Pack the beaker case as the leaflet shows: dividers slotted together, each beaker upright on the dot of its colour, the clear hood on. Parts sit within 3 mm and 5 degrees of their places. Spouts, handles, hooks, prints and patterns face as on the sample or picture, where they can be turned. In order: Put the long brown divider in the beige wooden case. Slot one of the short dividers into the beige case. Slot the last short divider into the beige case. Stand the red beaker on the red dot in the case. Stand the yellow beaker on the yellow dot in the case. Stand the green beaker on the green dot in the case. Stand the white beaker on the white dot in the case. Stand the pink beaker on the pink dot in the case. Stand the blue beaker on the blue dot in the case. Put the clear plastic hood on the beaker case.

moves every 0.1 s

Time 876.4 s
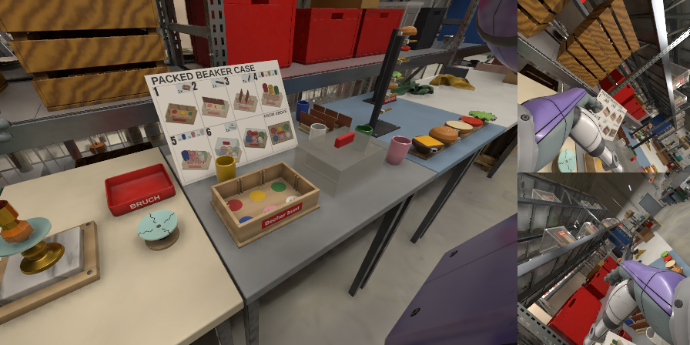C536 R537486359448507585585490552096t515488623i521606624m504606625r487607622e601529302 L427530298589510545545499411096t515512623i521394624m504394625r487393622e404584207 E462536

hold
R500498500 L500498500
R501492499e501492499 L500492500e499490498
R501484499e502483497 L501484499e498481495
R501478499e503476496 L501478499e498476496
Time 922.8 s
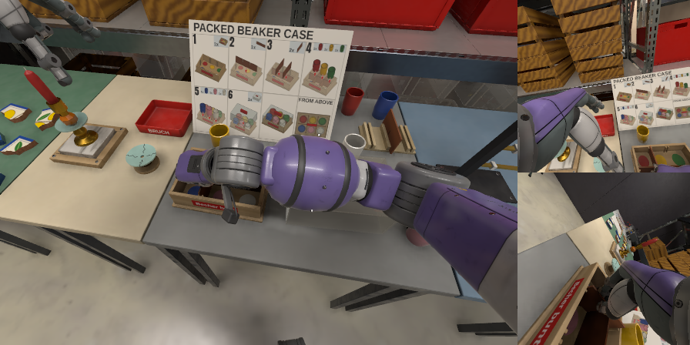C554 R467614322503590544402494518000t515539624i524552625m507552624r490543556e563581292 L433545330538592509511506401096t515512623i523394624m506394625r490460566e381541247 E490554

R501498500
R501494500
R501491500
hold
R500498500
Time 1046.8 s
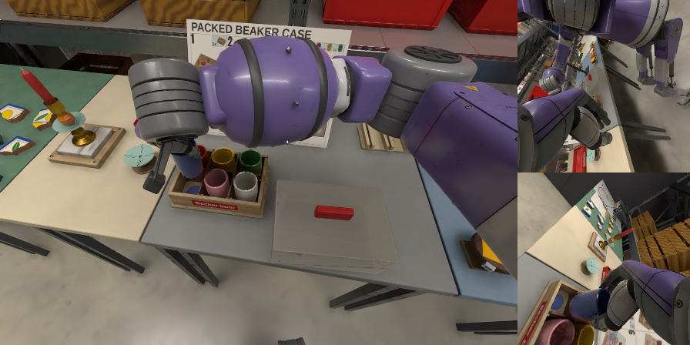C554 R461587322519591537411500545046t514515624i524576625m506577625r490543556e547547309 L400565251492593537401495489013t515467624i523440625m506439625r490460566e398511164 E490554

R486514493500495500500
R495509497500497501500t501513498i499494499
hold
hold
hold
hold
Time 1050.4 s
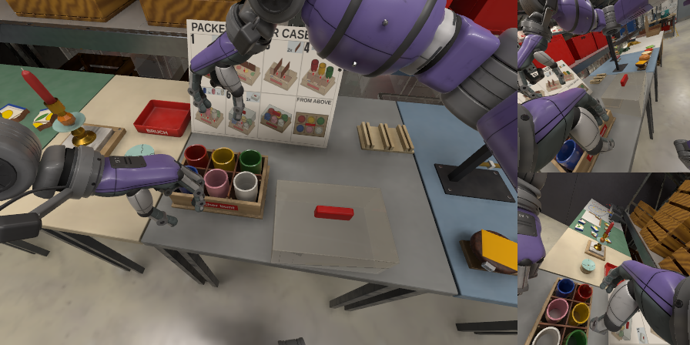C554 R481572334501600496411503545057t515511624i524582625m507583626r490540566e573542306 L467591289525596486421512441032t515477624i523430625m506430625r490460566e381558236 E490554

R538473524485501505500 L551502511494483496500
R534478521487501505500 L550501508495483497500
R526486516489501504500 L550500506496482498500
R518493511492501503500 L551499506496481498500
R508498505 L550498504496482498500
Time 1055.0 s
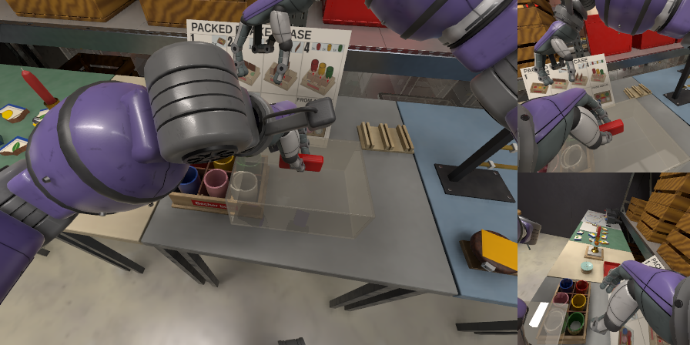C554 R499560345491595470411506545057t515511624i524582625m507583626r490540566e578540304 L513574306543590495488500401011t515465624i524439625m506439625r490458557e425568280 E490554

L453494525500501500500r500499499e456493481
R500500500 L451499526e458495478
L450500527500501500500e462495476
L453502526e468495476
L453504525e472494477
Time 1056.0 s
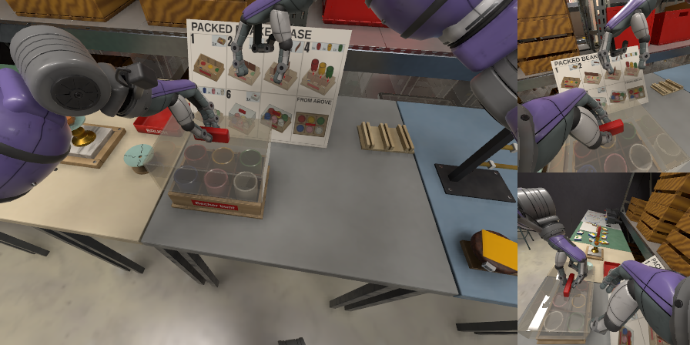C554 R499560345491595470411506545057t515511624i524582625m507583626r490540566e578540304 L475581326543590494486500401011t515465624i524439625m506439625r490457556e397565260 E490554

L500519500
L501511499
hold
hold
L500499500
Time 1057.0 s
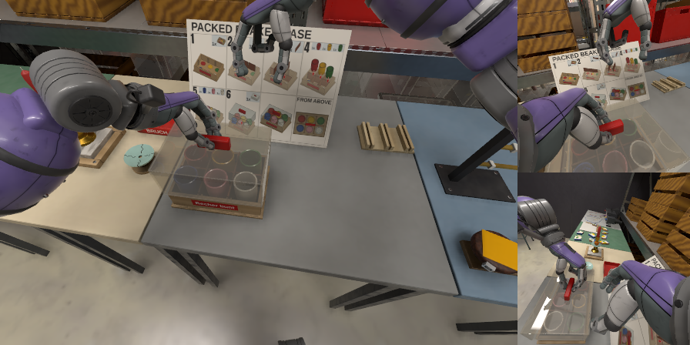C554 R499560345491595470411506545057t515511624i524582625m507583626r490540566e578540304 L475586326543590495486501401011t515465624i524439625m506439625r490457556e397568258 E490554

L499502500502500500500
L500503500
L500503500
L500503500
L500503500
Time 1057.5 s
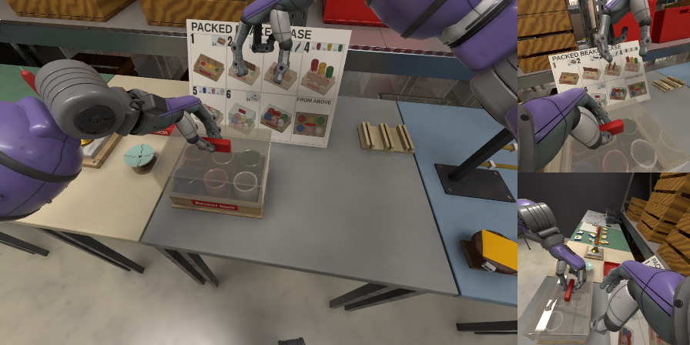C554 R499560345491595470411506545057t515511624i524582625m507583626r490540566e578540304 L475588326543590496486502401011t515465624i524439625m506439625r490457556e397569257 E490554

L500503500
hold
hold
hold
L500496500
L500493500
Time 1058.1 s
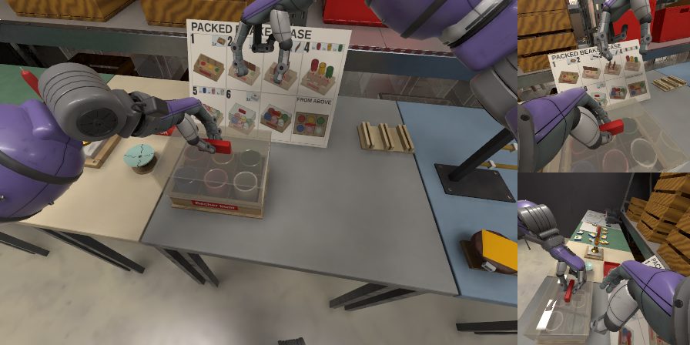C554 R499560345491595470411506545057t515511624i524582625m507583626r490540566e578540304 L475588327543590496486502401011t515465624i524439625m506439625r490457556e397569256 E490554

L500491500
L500492500
L500495500
hold
hold
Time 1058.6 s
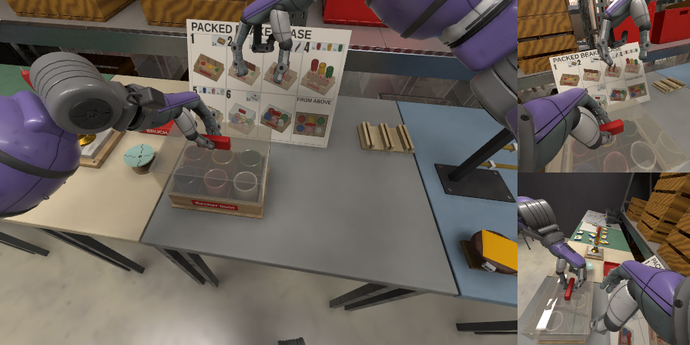C554 R499560345491595470411506545057t515511624i524582625m507583626r490540566e578540304 L475586327543590496486502401011t515465624i524439625m506439625r490457556e397568257 E490554

hold
hold
L500499500499500500500t503482493m500510495
L500499500498500500500
L500501500498500500500
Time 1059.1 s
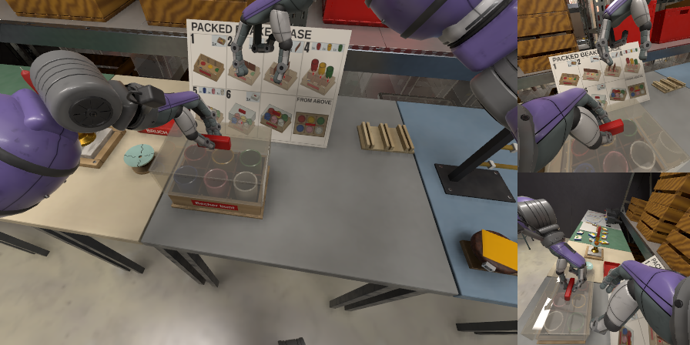C554 R499560345491595470411506545057t515511624i524582625m507583626r490540566e578540304 L475585327543590495486501401011t515465624i524439625m506440625r490457556e397568258 E490554

L500503500
L500503500
L500503500
L500503500
L499503500
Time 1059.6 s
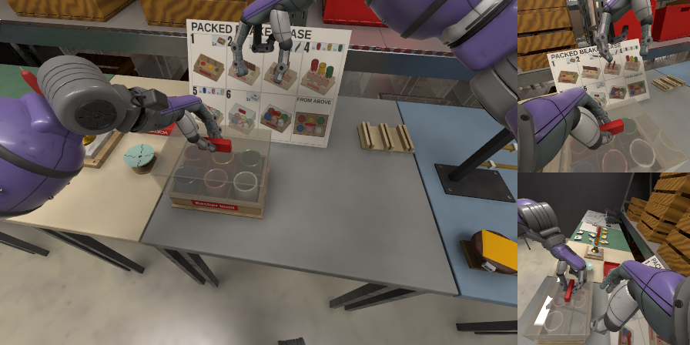C554 R499560345491595470411506545057t515511624i524582625m507583626r490540566e578540304 L475588327543590494486500401011t515465624i524439625m507440624r490457556e397569257 E490554

L499502500
hold
L500499500
hold
hold
L500495500
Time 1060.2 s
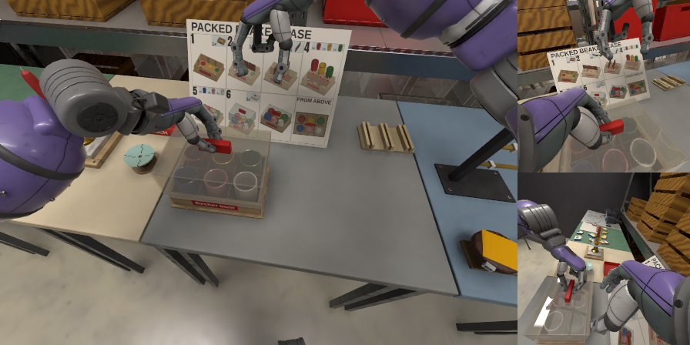C554 R499560345491595470411506545057t515511624i524582625m507583626r490540566e578540304 L475588327543590494486500401011t515465624i524440625m507440624r490457556e397569257 E490554

L500492500
L500491500
L500492500
L500495500
L500498500499500500500
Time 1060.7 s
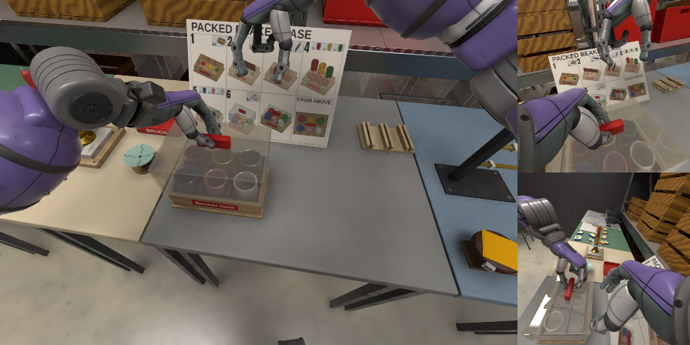C554 R499560345491595470411506545057t515511624i524582625m507583626r490540566e578540304 L475585327543590494486500401011t516465624i524439625m507440624r490457556e397568258 E490554

hold
hold
hold
hold
L500500499
L500501499501499500500
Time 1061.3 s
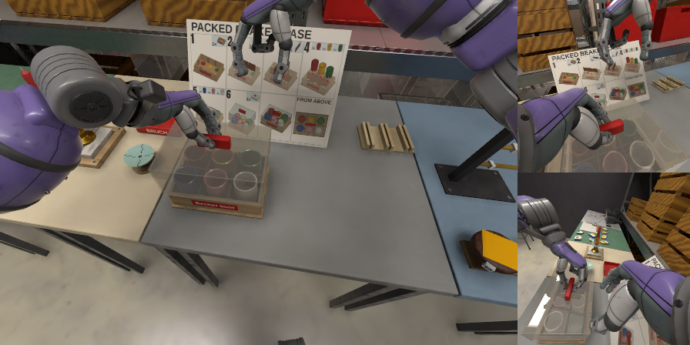C554 R499560345491595470411506545057t515511624i524582625m507583626r490540566e578540304 L475585327543590493486499401011t516465624i524439625m507440624r490457556e397568258 E490554

L500503500
L500504500
L500504500
L499503500
L499503500
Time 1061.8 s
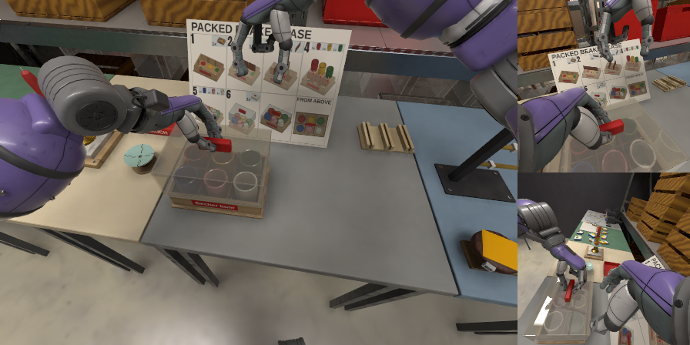C554 R499560345491595470411506545057t515511624i524582625m507583626r490540566e578540304 L475588327543590494487500401011t515465624i524439625m507440624r490457556e397569257 E490554

L500503500
hold
hold
hold
hold
L500495500
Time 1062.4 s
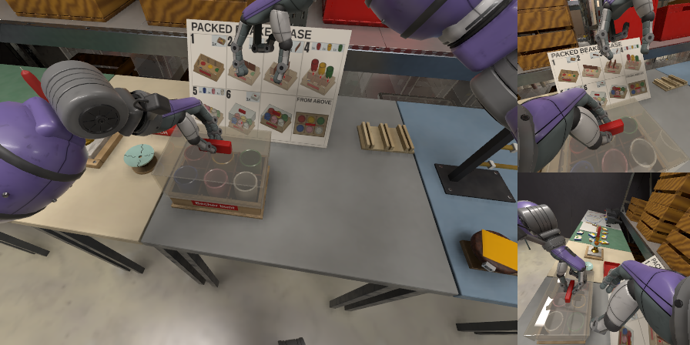C554 R499560345491595470411506545057t515511624i524582625m507583626r490540566e578540304 L475589327543590494487500401011t515465624i524440625m507440624r490457556e397570257 E490554

L500492500
L500490500
L500492500
L499494500
hold
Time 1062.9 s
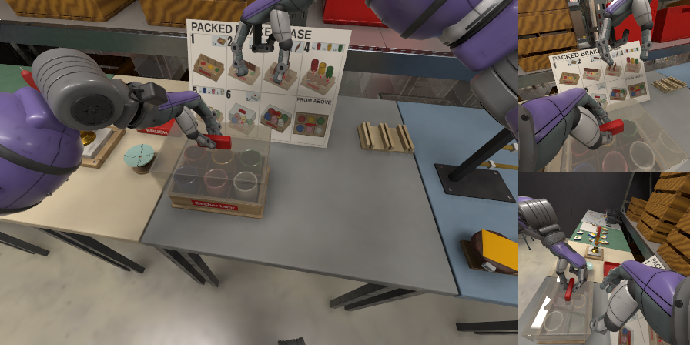C554 R499560345491595470411506545057t515511624i524582625m507583626r490540566e578540304 L475585327543590494487500401011t516465624i524439625m507440624r490457556e397568258 E490554

hold
hold
hold
L500500500500502499500
L500501500500504498500
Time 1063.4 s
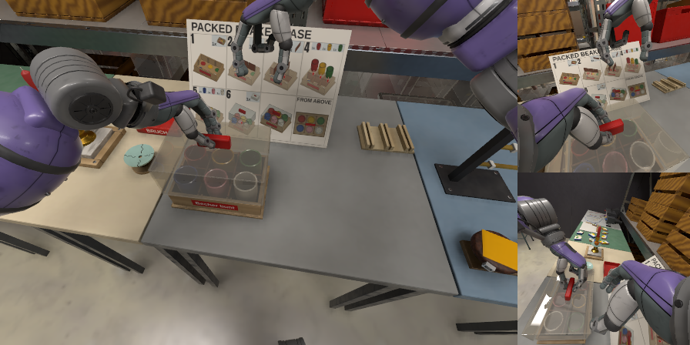C554 R499560345491595470411506545057t515511624i524582625m507583626r490540566e578540304 L475585327543590494486500401011t516465624i524439625m507440624r490457556e397568258 E490554

L500501500
L500502500
L500503499500501500500
L500504499t502483494m499510495
L500504500
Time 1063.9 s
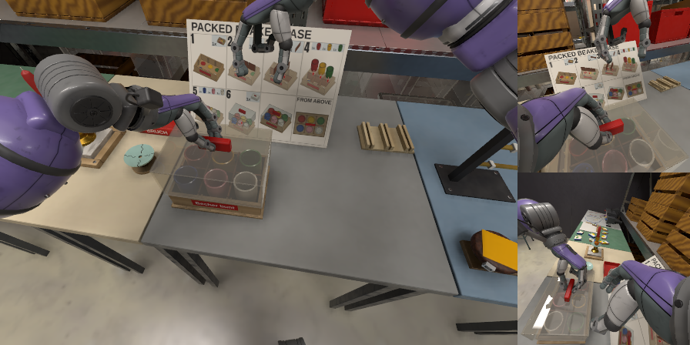C554 R499560345491595470411506545057t515511624i524582625m507583626r490540566e578540304 L475587327544589492483500402011t516466624i524439625m506440624r490457556e397569257 E490554

L500504500
L500503500
hold
hold
hold
L500495500
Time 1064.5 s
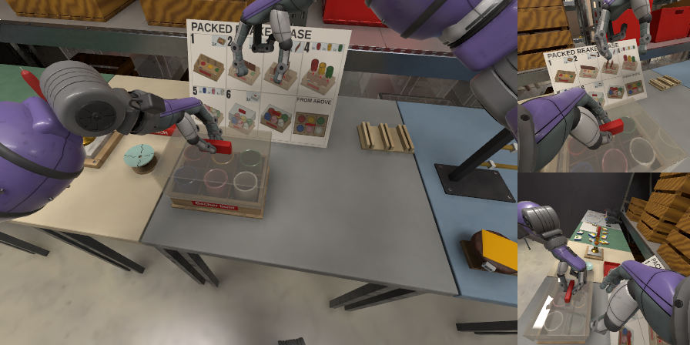C554 R499560345491595470411506545057t515511624i524582625m507583626r490540566e578540304 L475589327544589492483500401011t516466624i524439625m506440624r490457556e397570257 E490554

L500492500e498493503
L500491500
L500492500
L500494500
hold
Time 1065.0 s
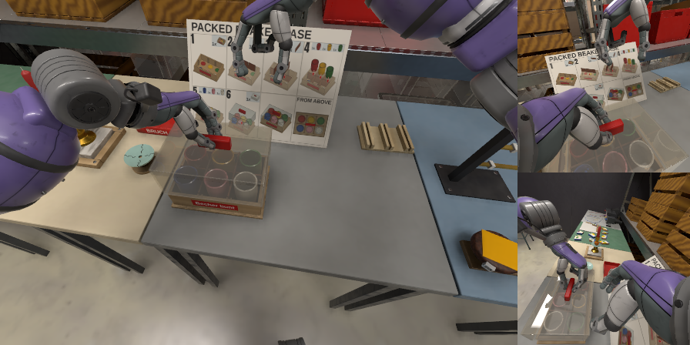C554 R499560345491595470411506545057t515511624i524582625m507583626r490540566e578540304 L475585327544589492483500401011t516466624i524439625m506440624r490457556e397568258 E490554

hold
hold
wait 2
L499500500500500499500
L499502501
L500503500
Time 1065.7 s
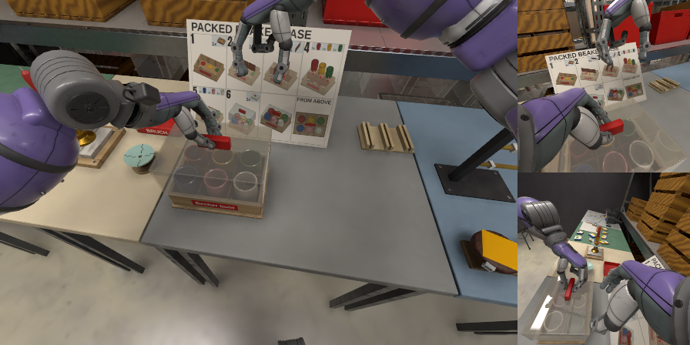C554 R499560345491595470411506545057t515511624i524582625m507583626r490540566e578540304 L475586327545589492483500401011t516466624i524439625m506440624r490457556e397568257 E490554

L500503500
L500503500
L500504500
L500503500
L500502500
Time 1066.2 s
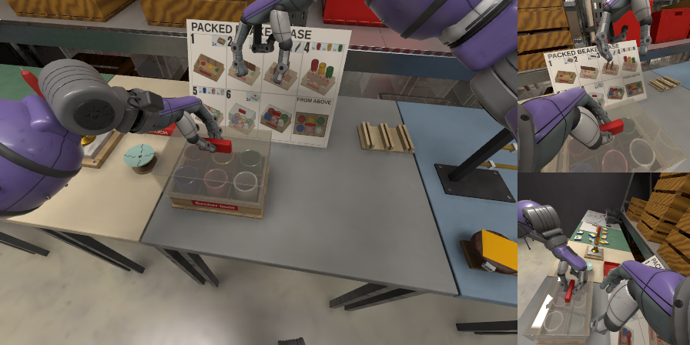C554 R499560345491595470411506545057t515511624i524582625m507583626r490540566e578540304 L475588327545589492483500402011t516466624i524439625m506440624r490457556e397569257 E490554

hold
hold
Lt501483494
hold
L499503500
L499510499501500500500
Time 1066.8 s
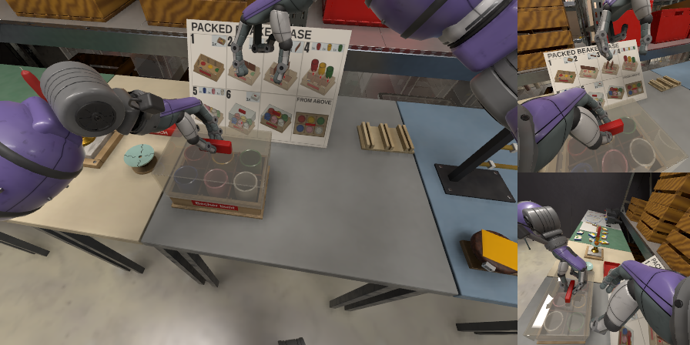C554 R499560345491595470411506545057t515511624i524582625m507583626r490540566e578540304 L475589327545589492483500402011t515466624i524440625m506440624r490457556e397569256 E490554

L499516499
L499517499501500499500
L499516499
L499512500
L499509500t500491498i499504499m500505498
